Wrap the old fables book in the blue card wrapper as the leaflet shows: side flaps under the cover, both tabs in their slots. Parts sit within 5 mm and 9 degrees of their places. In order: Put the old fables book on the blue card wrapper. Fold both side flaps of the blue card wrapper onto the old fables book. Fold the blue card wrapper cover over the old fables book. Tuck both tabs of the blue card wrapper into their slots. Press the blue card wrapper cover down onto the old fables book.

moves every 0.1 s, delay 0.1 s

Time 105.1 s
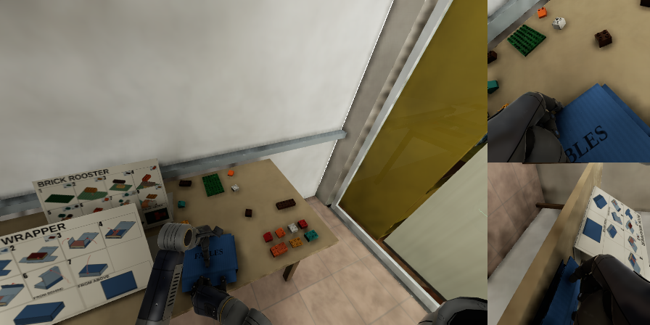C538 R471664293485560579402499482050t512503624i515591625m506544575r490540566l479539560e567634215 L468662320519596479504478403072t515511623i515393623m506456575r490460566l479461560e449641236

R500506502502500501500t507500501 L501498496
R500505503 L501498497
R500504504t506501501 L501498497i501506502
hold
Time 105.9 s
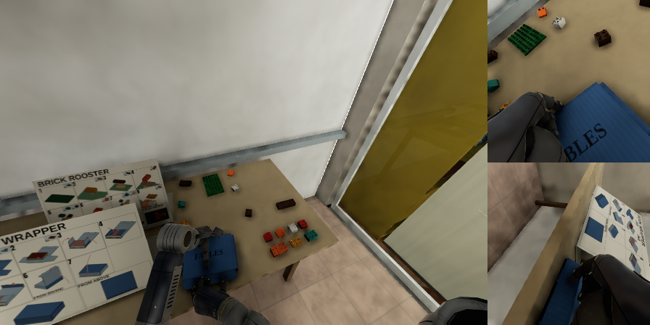C538 R471665294485559580402499482050t517502625i515590625m506544575r490540566l479539560e567634216 L467661319519596479504478403073t515512623i515393623m506456575r490460566l479461560e449641236

Rt501502499 Li502515504
Li502516504
R500501503500500500500t500503500
hold
Rt499503500 Li501514504
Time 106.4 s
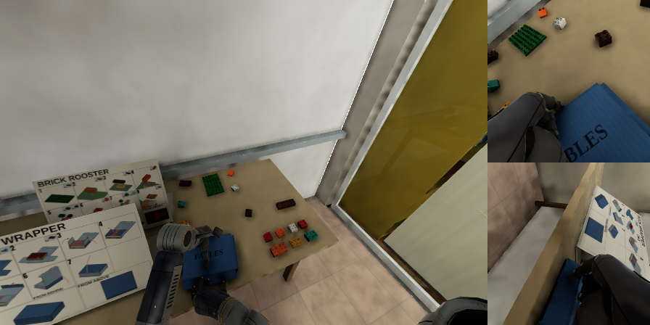C538 R471666294485559579402499482050t518502624i515591625m506544575r490540566l479539560e567634216 L467661319519596479505478403072t515512623i516395623m506456575r490460566l479461560e449641236

hold
Rt498503501
Rt498504501
Rt497504501
hold
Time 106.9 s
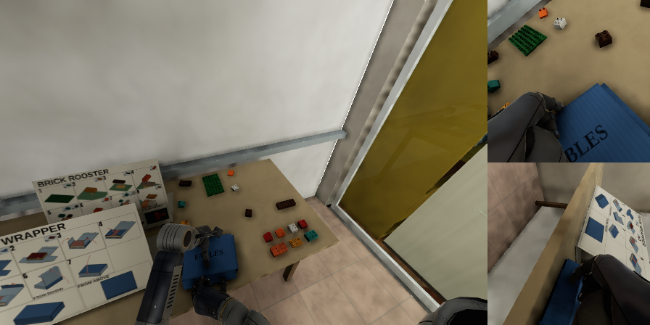C538 R471666294485559579402499482050t517502624i515591625m506544575r490540566l479539560e567634216 L467661320519596479505478403072t515512623i516394624m506456575r490460566l479461560e449641236

Li500514503
Rt496504500
Ri501500501
hold
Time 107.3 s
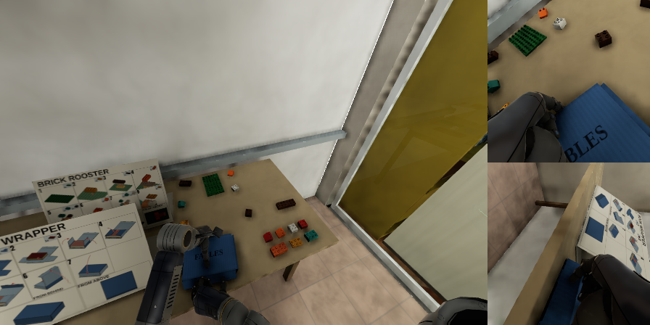C538 R471666294485559579402499482050t517503625i514591625m506544575r490540566l479539560e567634215 L467661320519596479504478403072t515512623i515395623m506456575r490460566l479461560e448641236

Rt496504500
Rt495503500
hold
Li501514504
hold
Ri500500499
Li502514504
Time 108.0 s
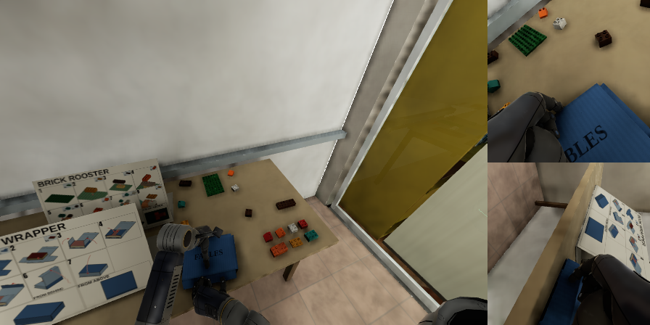C538 R471666294485559579402499482049t515504625i515591626m506544575r490540566l479539560e567634215 L467661320519596479505478403072t515512623i515394624m506456575r490460566l479461560e449641236

Rt496502499
Ri501499500
R500500503t496501500i500499500
R501502501501499500500t496501500i500498500
R502504500501499499500
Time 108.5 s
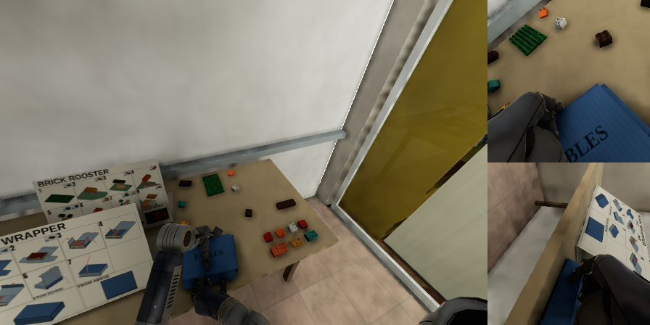C538 R471666294485559579402499482049t515504624i515591625m506544575r490540566l479539560e567634215 L467661320519596479505478403072t515512623i515395624m506456575r490460566l479461560e449641236

R502505500e499500499
R501505500t499500500e499500499
R500502501e500501502
R500499503t503499501e500502505 Li501513503
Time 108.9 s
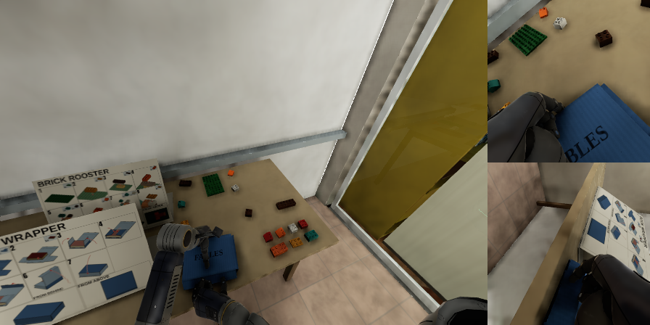C538 R472667293485559580402500482048t510504624i515590625m506544575r490540566l479539560e567633214 L467661319519596479505478403071t515512623i515396624m506456575r490460566l479461560e449641236

R500497504t504499501i500500501e500503505
R500496505t504499501e499503506
R499497506t504499500e499503507
R499497507t504499500e499502507
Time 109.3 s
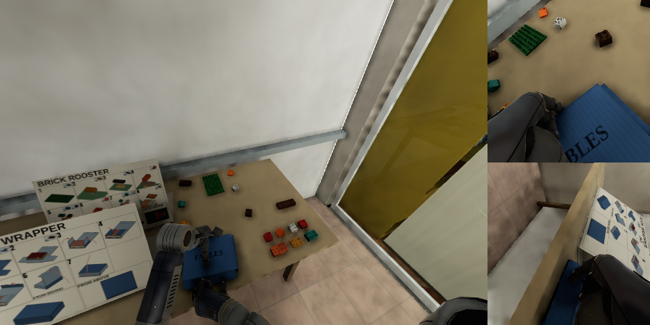C538 R471666293485559579402500481048t514504625i516590626m506544575r490540566l479539560e567634215 L467661319519596479505478403071t515512623i515396624m506456575r490460566l479461560e449641236

R500498508i499501500e498502506
R500500508
Rt501500500i499501499
hold
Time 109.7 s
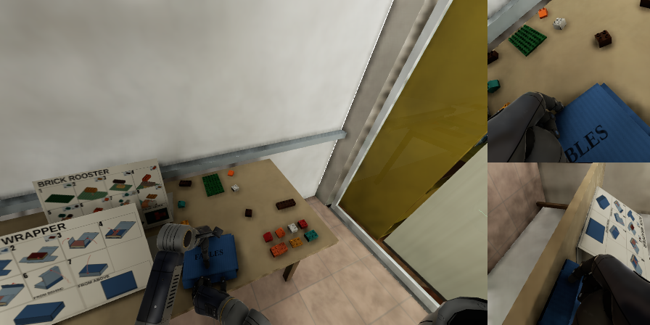C538 R471666294485559579402500481049t517503624i516590626m506544575r490540566l479539560e566634216 L467661320519596479504478403072t515512623i516394624m506456575r490460566l479461560e449641236

hold
hold
Rt500499500i498501500
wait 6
Li500514503
hold
hold
hold
Li500514504
hold
Ri499500500
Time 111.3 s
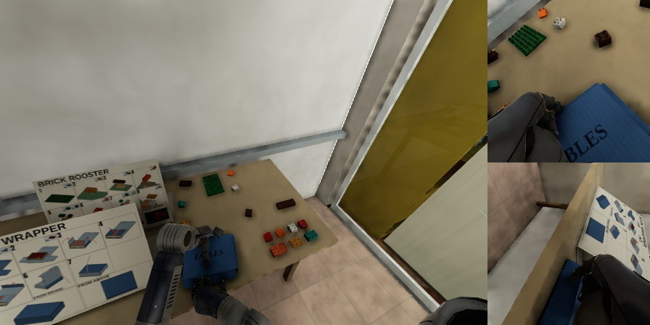C538 R471666294485559579402500481050t517503624i515591625m506544575r490540566l479539560e566634216 L467661320519596479504478403072t515512623i515394623m506456575r490460566l479461560e449641236

hold
R501500502 L501499497500499500500
R502500498
R502498495t500499500 L500499498500499500500
R502496493t500499501 L500498500i501513503
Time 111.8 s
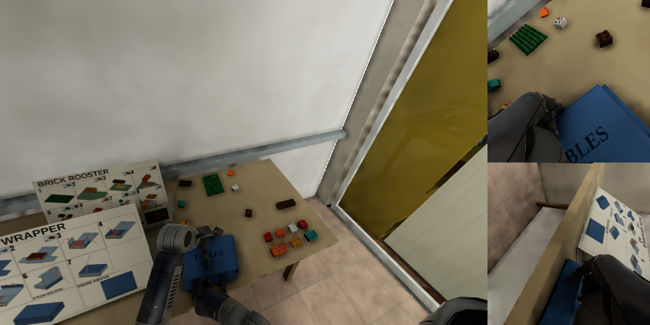C538 R471666293485559579402500481050t517503624i514591625m506544575r490540566l479539560e567634214 L468661319519596479506478403070t515512623i515398625m506456575r490460566l479461560e449641235

R502494494499500500500 L500498502
R502494494498500500500 L500498502
R502495496i501499500 L500498502i500505501
R501496497
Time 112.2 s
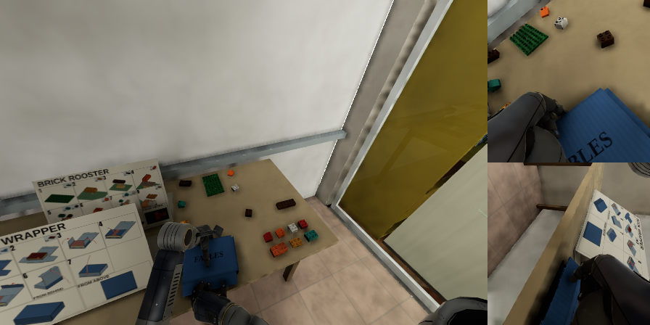C538 R472663290485560578402500481050t516502625i514591625m506544575r490540566l479539560e568632212 L467661320519596479506478403067t515512623i516405627m506456575r490460566l479461560e449641237

Rt500500499i501500500 Li500502500
Li500501500
Li500500499
hold
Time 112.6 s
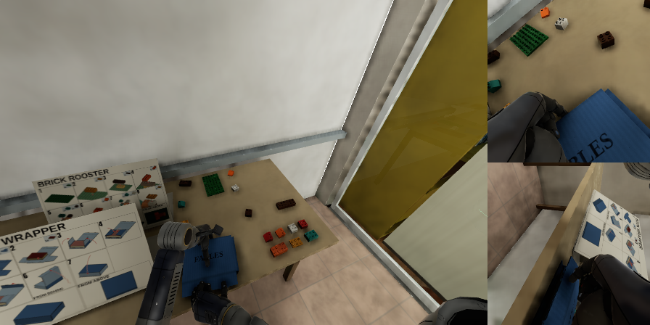C538 R472663290485560578402500481050t516502624i515591625m506544575r490540566l479539560e568632212 L467661321519596479506478403066t515512623i515405626m506456575r490460566l479461560e449641237

Rt500501500 Li500499500
Li500500501
R500499499 L500499499i500495500
Li500492498
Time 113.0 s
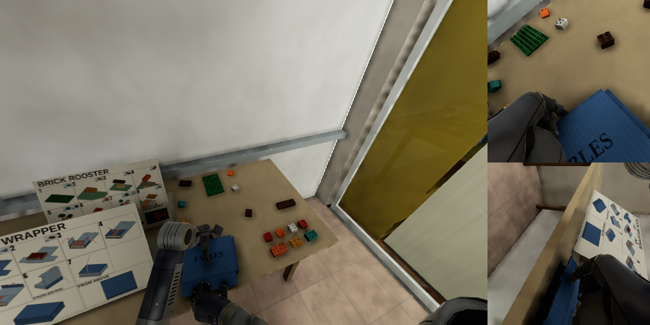C538 R472663290485560578402500481050t516502624i515591625m506544575r490540566l479539560e568632212 L467661321519596479506478403068t515512623i515403626m506456575r490460566l479461560e449641237

Rt501501500 Li500492498
hold
hold
Rt501501500 Li500497499
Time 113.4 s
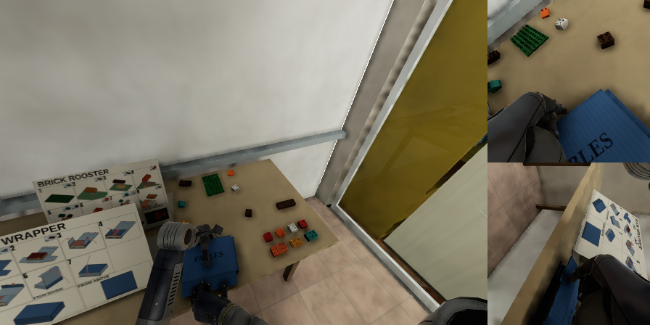C538 R472662290485560578402500481050t516502624i515591625m506544575r490540566l479539560e568632212 L467661321519596479506478403071t515512623i515396624m506456575r490460566l479461560e449641237

hold
hold
R500497499499499500500 L500499500
R501493500498498500500t501501501 L499499500500499500500
R501491501498499500500 L499499500
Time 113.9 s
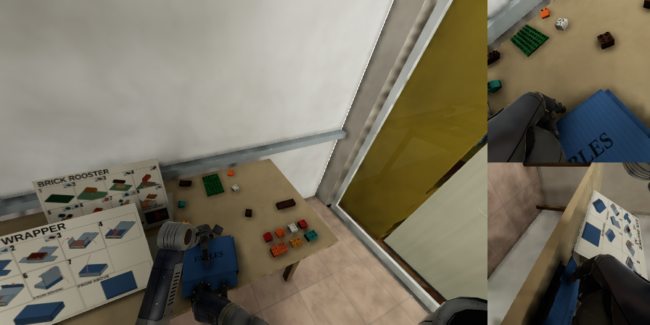C538 R472662290484561578402500480049t516503624i515591625m506544575r490540566l479539560e569633213 L467661321519596479506478403072t515512623i515394624m506456575r490460566l479461560e449641237

R500492501498500499500 L500499500500499500500
R499493502498500499500t501500500
R499495503498500500500
hold
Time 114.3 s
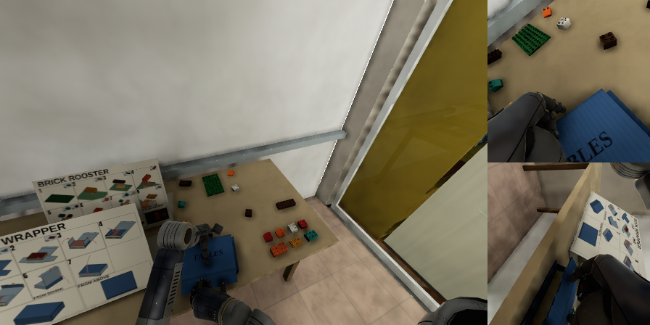C538 R472659291484563576402500480049t516504625i515591625m506544575r490540566l479539560e568634215 L467660321520596480507478403072t515512623i515394624m506456575r490460566l479461560e449641237

hold
R500499500t501499499
hold
R500500499
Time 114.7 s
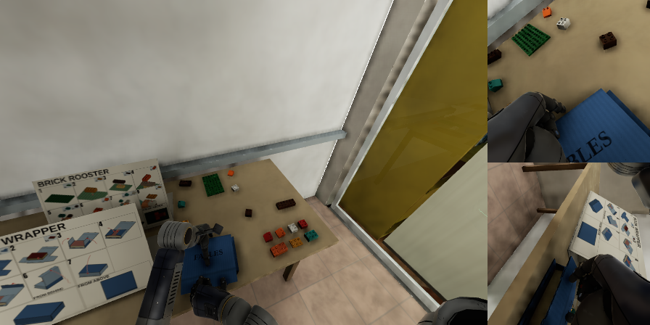C538 R472658291484564575402500480049t517503624i515591625m506544575r490540566l479539560e567634216 L467660321520596479507478403072t515512623i515394624m506456575r490460566l479461560e449641238

R501501498
R501502496
R500504498 L500499498
R500507500 L500499497
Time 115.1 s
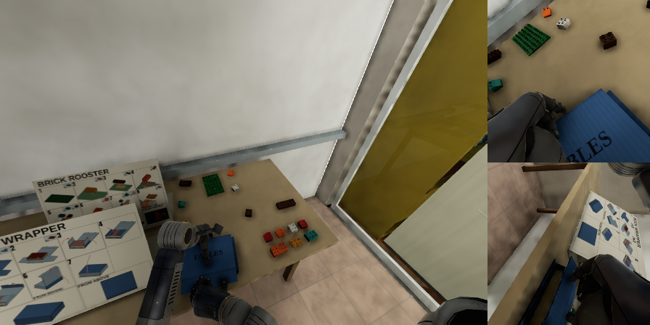C538 R472658291484564575402500480050t517503624i515591625m506544575r490540566l479539560e568634215 L467660321520596479507478403072t515512623i515394624m506456575r490460566l479461560e449641237

R500508500501500500500t500500501 L500500497
R500509500502500500500t500501501 L501500497
R500508500502500501500 L501500497
R500506500502500501500
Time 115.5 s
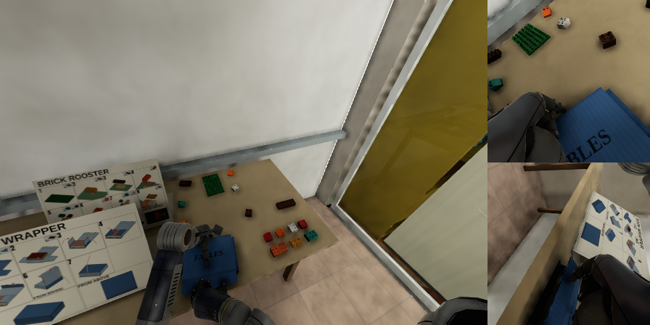C538 R472662291484563576402500480050t517502625i515591625m506544575r490540566l479539560e568633215 L467660320520596480507478403072t515512623i515394624m506456575r490460566l479461560e449641236

R500506501502499500500 L501500498
R500506502502499501500 L501500497
R500506503502500501500 L500499497
R499505502502500501500 L501499496
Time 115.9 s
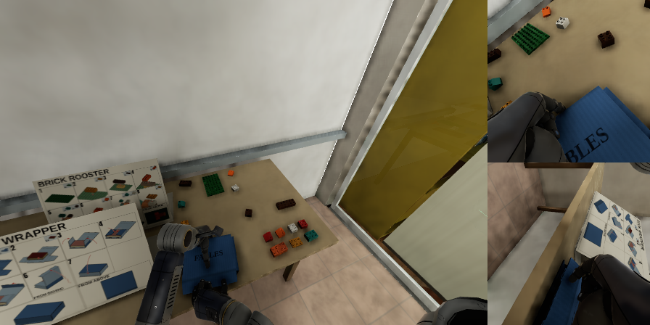C538 R472664292483560578402500479050t515503625i515591625m506544575r490540566l479539560e568633214 L467660319520596480507478403072t515512623i515393623m506456575r490460566l479461560e448641236

R499504503 L501500496
R499503504t502501500 L501500495i500502501
R499503505 L501500495i500503501
R499503506 L501500496i500505502
